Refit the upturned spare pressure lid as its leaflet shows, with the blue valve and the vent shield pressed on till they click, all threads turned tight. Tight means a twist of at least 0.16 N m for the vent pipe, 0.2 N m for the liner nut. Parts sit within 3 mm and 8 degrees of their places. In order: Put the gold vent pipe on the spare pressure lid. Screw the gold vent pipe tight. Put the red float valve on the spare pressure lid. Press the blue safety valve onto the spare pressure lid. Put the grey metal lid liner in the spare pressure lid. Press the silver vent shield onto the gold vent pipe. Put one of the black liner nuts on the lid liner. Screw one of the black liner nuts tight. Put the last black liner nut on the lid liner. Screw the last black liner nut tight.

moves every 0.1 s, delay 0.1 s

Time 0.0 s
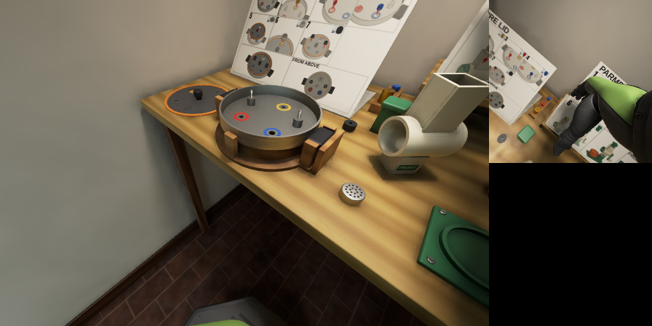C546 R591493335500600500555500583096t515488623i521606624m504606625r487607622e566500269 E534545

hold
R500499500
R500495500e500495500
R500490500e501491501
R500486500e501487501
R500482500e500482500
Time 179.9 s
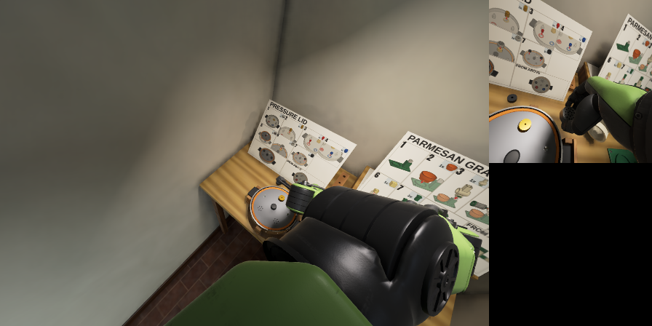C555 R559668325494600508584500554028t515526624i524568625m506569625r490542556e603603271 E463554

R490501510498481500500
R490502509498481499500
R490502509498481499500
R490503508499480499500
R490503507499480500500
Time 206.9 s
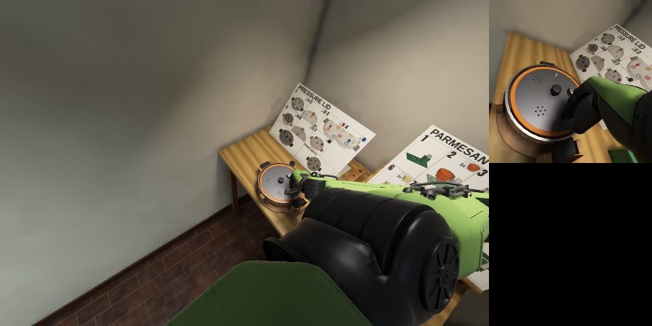C555 R555678342498600500513500599018t515529624i523563625m506561625r490543555e608590283 E463554

R499500501499541500500
R500500501499541500500
R500500501499541500500
R500500500500541500500
R500500500501541500500
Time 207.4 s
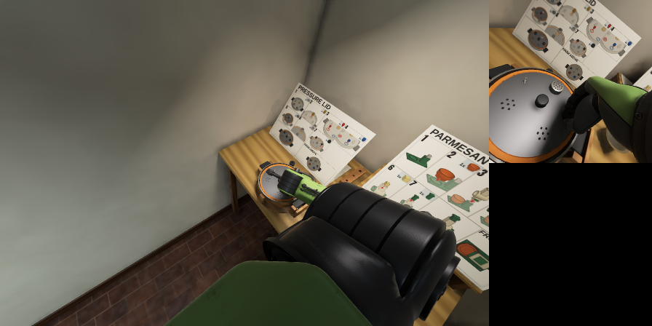C555 R555678342498600501577501564018t514529624i523563626m506562625r490543555e593614276 E463554

R500500500501538499500
R500500500501525498500
hold
Rt503515496
hold
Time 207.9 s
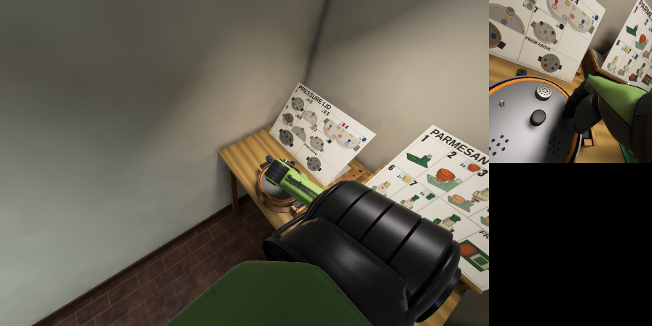C555 R555678342500600503597500524018t514530624i523563626m506562625r490543555e581622280 E463554

Rt503511497i499491497m500496498
R500498500499500499500t501504499i500497499m500499499
R501496500498497498500t500499500i500501500m500501500
R501497501498483500500t500498500i499502500m500502500
R501498501499468501500t500498500i499503500m500504500
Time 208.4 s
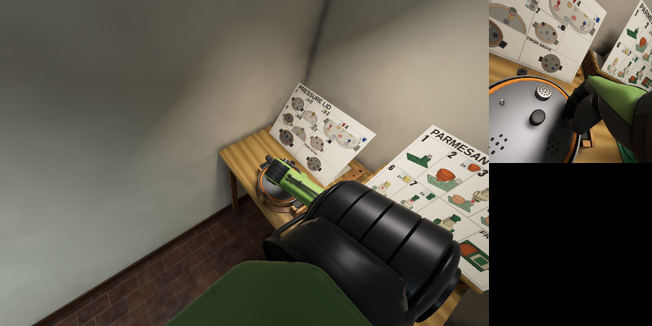C555 R555677342501600501596499529021t514527624i523564626m506563625r490543555e581622280 E463554

R501499500500461501500t500497500i500504500m500505500
R500500499500459500500t500495500i501505500m500506500r500498505
R499500500500459500500r500499505
R499500500501459500500t501499500r500499505
R499500500501459500500r500499506
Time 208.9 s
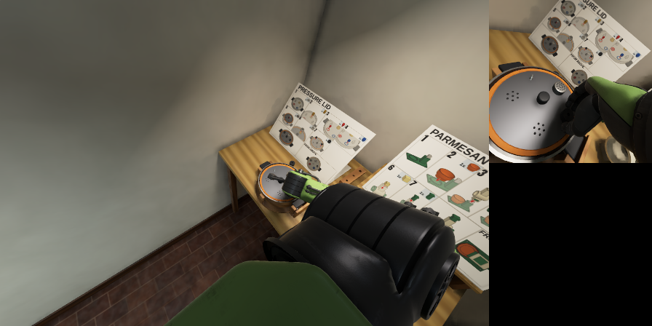C555 R555677342500600500554500584033t514522624i524570626m506570625r490542560e597609277 E463554

R499501499500459500500
R499501500499459501500t500501500
R499501501498459500500r500500502
R499501501497459500500r500500501
R499501500497459499500
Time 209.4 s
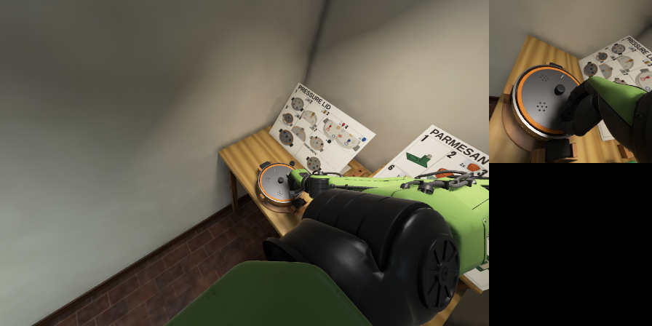C555 R555677342501600499481501598032t515523624i524570626m506570625r490540566e610585287 E463554

R499500500498459500500
R500500500500462502500
R500499499500476502500
hold
hold
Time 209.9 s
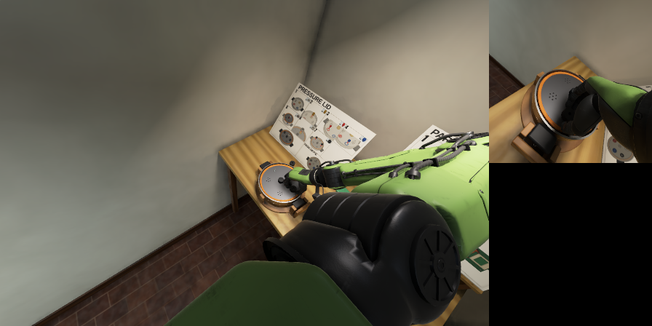C555 R555677342501600498429502570032t515523624i524570626m506570625r490540566e609571299 E463554

hold
R500500500
Rt500504500i500495500m500496500
Rt500505500i500494500m500495500
Rt500505500i500494500m500495500
Rt500505500i500494500m500495500
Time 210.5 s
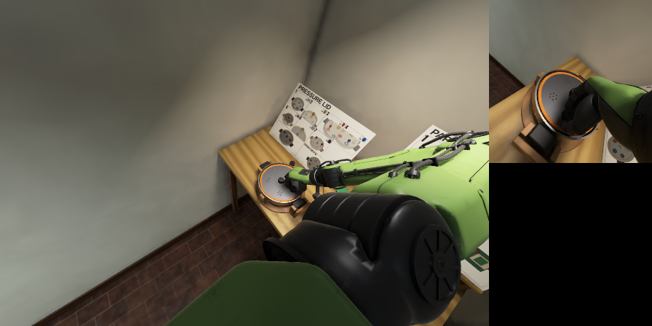C555 R555677342501600498429502571026t515526624i524566626m506567625r490540566e609571300 E463554

Rt500499500i500494500m500495500
Rt500501500i500498500m500499500
Rt501508498i499496498m500498498r500500499
Rt501515496i499494497m500496497r500500497
R500500500500503500500t502518495i498492497m500494497
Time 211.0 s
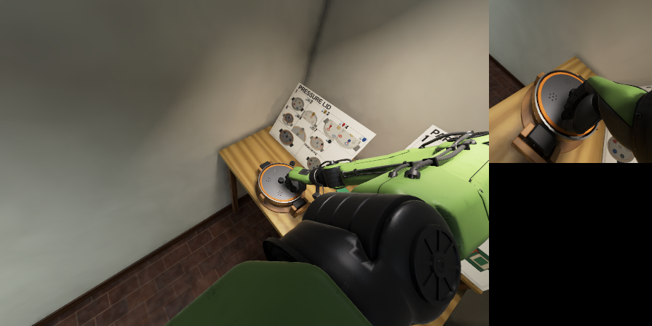C555 R555677342501600498429502571021t515527625i524563626m506563625r490540566e609571300 E463554

R499501501500512500500t501516495i498491497r500500497
R499500501500512499500m500493498r500500497
Rr500500497
Ri499492498r500500497
hold
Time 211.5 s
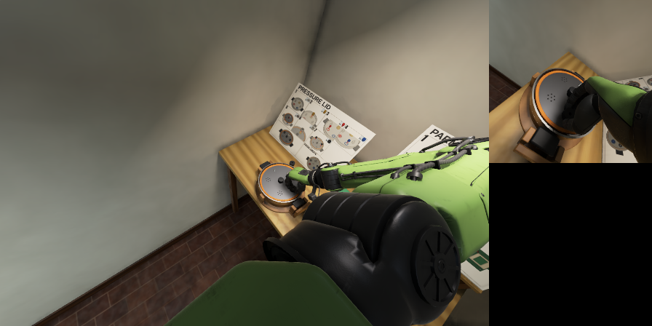C555 R555677342502600498439503579019t514529624i524562625m506563625r490540561e609573298 E463554

Rt503516496r500501497
Rt502512497i499494498m500495498r500501498
Rt500504499i499498499m500498499r500500501
Rt500499500i500501500m500501500r500499502
Rt500498500i500502500m500502500
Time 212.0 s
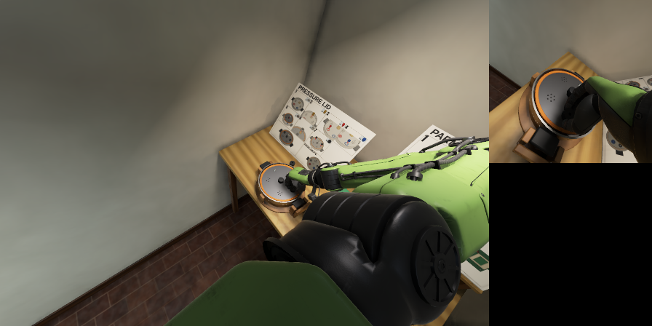C555 R555677342502600498438503579020t514528624i524562625m507563625r490541558e609573298 E463554

Rt500497500i500503500m500503500
Rt500497500i500504500m500504500
Rt500495500i500507500m500506500r500500503
Rt500498500r500500505
Rr500500505
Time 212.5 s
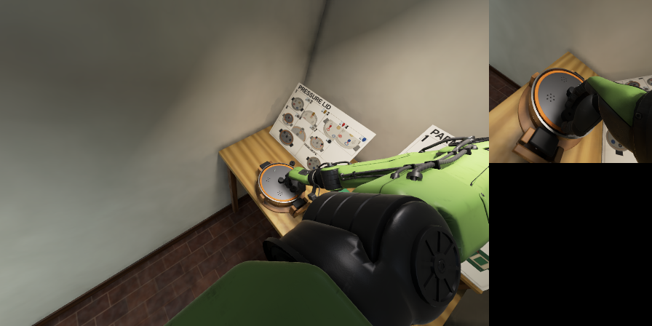C555 R555677342502600498439503579032t514522624i524569625m507570625r490540561e609573298 E463554

hold
Rr500500502
hold
R500499500500499500500
R500499500500493500500
R500500500501488501500
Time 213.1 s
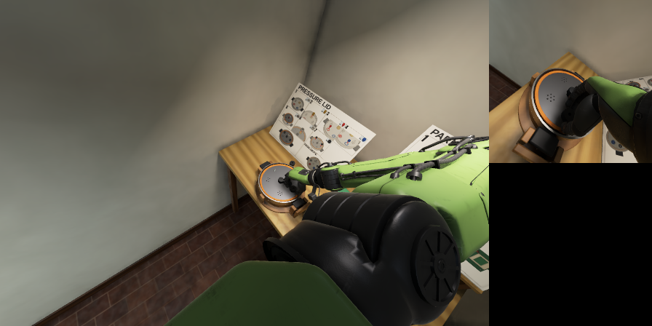C555 R555677342502600498437503578034t514522624i524571625m507571625r490540566e609572298 E463554

R500500500501491501500
R500500500500496501500
hold
hold
hold
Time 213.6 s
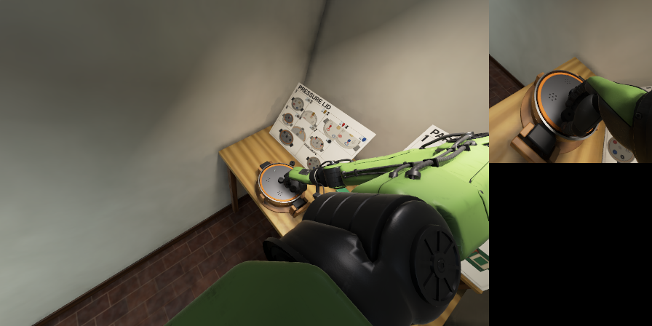C555 R555677342500600499429501570034t514522624i524571625m507571625r490540566e609571300 E463554

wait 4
Rt501505500i499495500m500496500
hold
Rt500505500i500495500m500496500
Rt500499500i500495500m500496500
Rt500499500i500495500m500496500
Ri500495500m500496500
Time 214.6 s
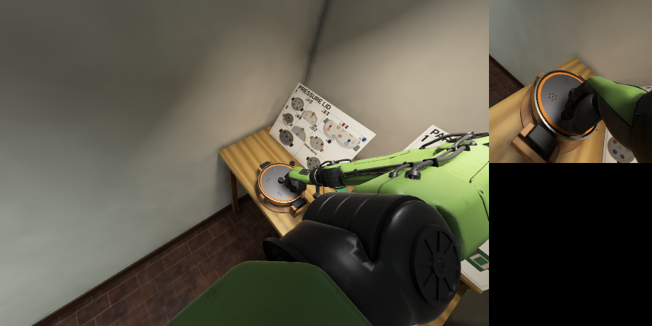C555 R555677342500600498429501571024t515526625i524565625m507566625r490540566e609571300 E463554

Ri500499500m500496501
Rm500496501
R500500499t500502500i500498500m500499500
Rt501508499i499495499m500497498
Rt501514497i499492498m499495497r500500497
Rt501514496i499492497m499493497
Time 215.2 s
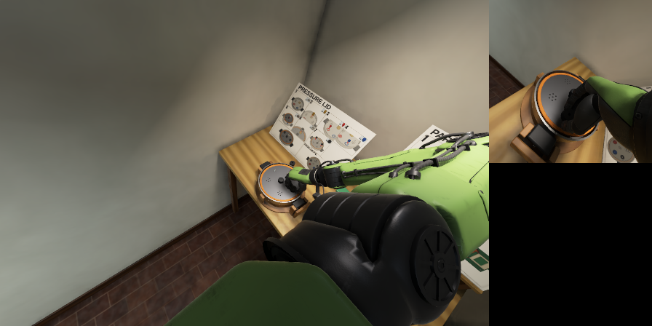C555 R555677342501600498429501571021t515526625i524562626m507562626r490540566e609571299 E463554

R499501500500511499500t501511497m500495498r500500497
R499501500500531498500i499493498m500495498r500500497
R500500500500545499500
R501500500502550501500t503513497r500500497
R501500500503550501500t503514496i498493497m500494497r500501497
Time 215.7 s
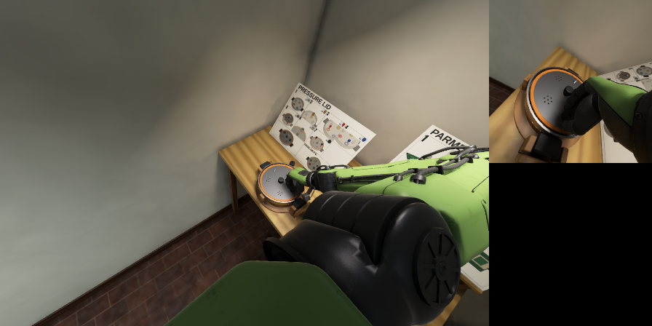C555 R555677343501600498460502592019t514527624i524561626m506561625r490540561e610577293 E463554

R500500500502550500500t503516496i498492497m500493497
R499500500501549500500r500501498
R499500501499550500500r500501498
R500500501499550500500m499493497
R500499501499550500500
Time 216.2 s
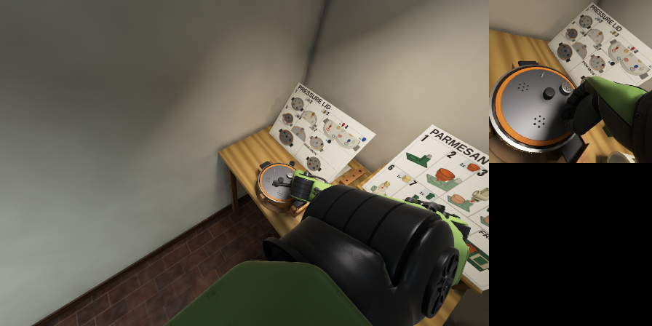C555 R555677342500600500548500588019t514527624i524561625m507562625r490542557e600606277 E463554

R501499501500549499500r500501499
R500500501501549498500
R500500500502539497500
R500499501501520498500
hold
